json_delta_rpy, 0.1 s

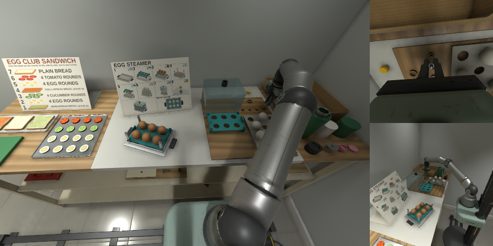R 632 -374 64, 0 0 -100, -100 1 0, 13. Base. Head -2 49. Camera 10 147 626, 65 -3 -76, -4 -100 0

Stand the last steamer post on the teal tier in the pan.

{"arm": {"position": {"x": -6.2, "y": 11.7, "z": 15.3}, "grip": 0.07}}
